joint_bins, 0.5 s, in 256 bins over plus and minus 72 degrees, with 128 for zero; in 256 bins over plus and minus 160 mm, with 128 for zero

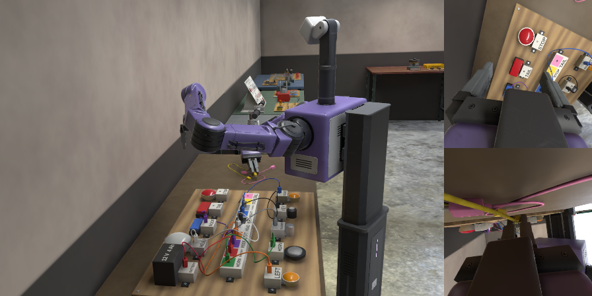R joints 81 25 62 50 12 -114 88, 491 -141 34, -63 55 -55, -65 -76 -3, 12. L joints 122 70 76 114 -39 -107 30, 464 267 283, 14 -16 -98, -75 -66 0, 94. Torso joints 744. Base. Camera -661 1408 749, 63 -72 -29, -76 -65 -4

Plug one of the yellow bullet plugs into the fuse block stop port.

143 156 144 164 125 139 104 0 128 128 128 128 128 128 128 255 127 128 128 128
